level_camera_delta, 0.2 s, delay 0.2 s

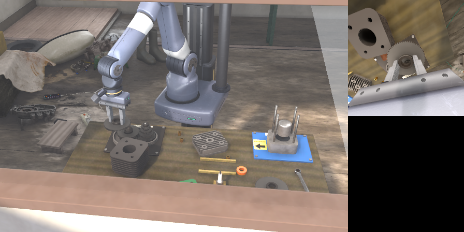R -236 825 1191, 0 100 0, -93 0 37, 39. Base. Camera 961, -1 56 83, 100 2 0

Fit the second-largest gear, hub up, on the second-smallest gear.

R529507552500500500462
